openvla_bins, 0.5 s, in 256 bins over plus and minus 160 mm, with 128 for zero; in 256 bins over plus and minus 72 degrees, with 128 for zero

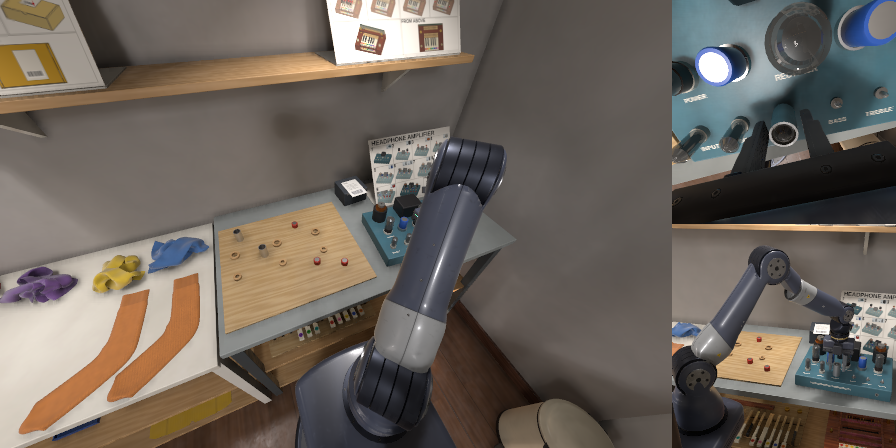R 318 34 840, 0 70 72, 94 -25 24, 39. Base. Camera 1567, 0 -70 -72

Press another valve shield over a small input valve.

113 97 93 128 128 128 107 128 128 128
